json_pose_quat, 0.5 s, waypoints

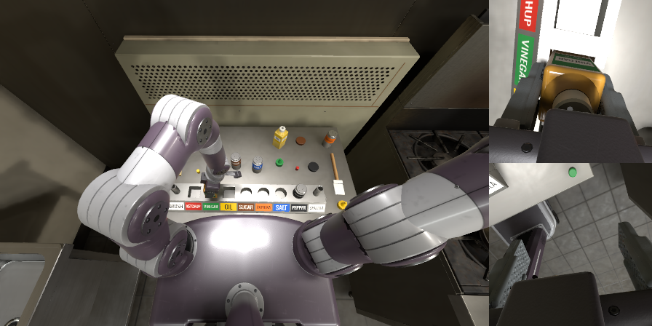R 164 -459 1073, 0 0 -100, -26 -97 0, 94. L 310 144 944, 0 27 -96, 100 -1 -1, 53. Base. Head 0 60. Camera 7 -2 1689, 50 0 -87, 0 -100 0
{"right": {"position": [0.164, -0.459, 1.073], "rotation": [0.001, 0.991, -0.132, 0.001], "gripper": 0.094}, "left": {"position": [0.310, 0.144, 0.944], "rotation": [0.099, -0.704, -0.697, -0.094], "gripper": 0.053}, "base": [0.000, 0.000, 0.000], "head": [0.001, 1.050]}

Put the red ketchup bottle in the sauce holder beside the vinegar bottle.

{"right": {"rotation": [0.002, 0.991, -0.132, 0.001]}, "left": {"position": [0.310, 0.144, 0.957], "rotation": [0.093, -0.704, -0.698, -0.095], "gripper": 0.064}, "base": [0.001, 0.000, 0.000]}
